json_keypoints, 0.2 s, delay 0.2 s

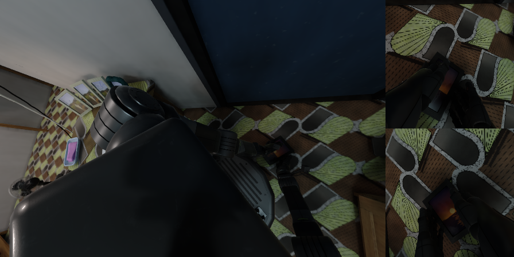R 381 -15 89, 17 89 -42, 36 -45 -82, 29, tips 55 104 74, 27 143 97, 10 152 103, -13 142 101, -40 123 85. L 381 -47 85, 3 -80 -60, -67 -46 58, 36, tips 55 -104 74, 27 -144 96, -10 -165 81, -30 -155 80, -40 -122 85. Base. Head 55 60. Camera 250 56 1008, -16 41 -90, 72 -57 -39
{"right": {"points": [360.6, -121.5, 139.6, 371.9, -3.5, 108.9, 389.5, -25.7, 69.1], "thumb": [55.0, 103.7, 74.1], "index": [26.9, 143.1, 96.6], "middle": [10.4, 151.9, 102.6], "ring": [-12.5, 142.4, 100.6], "little": [-39.8, 123.1, 85.2]}, "left": {"points": [376.9, 48.8, 156.5, 362.1, -60.1, 100.8, 399.6, -34.3, 68.4], "thumb": [54.9, -103.9, 74.3], "index": [27.2, -144.3, 95.9], "middle": [-9.9, -165.5, 80.7], "ring": [-30.2, -155.0, 79.5], "little": [-40.1, -122.5, 85.2]}, "base": [0.0, 0.0, 0.000], "head": [0.961, 1.047]}

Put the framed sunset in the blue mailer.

{"right": {"points": [365.2, -122.3, 138.6, 375.6, -2.4, 115.7, 393.9, -22.0, 74.3], "thumb": [55.7, 103.6, 74.2], "index": [26.6, 142.9, 96.8], "middle": [2.2, 153.8, 101.1], "ring": [-18.6, 145.5, 96.8], "little": [-39.7, 122.8, 84.6]}, "left": {"points": [353.7, 91.5, 139.4, 341.4, -15.7, 81.5, 368.7, 9.6, 49.6], "thumb": [55.9, -103.9, 74.3], "index": [25.8, -143.0, 97.1], "middle": [0.0, -152.3, 102.5], "ring": [-22.3, -140.8, 101.1], "little": [-40.2, -122.3, 84.9]}, "base": [0.0, -0.9, -0.003]}
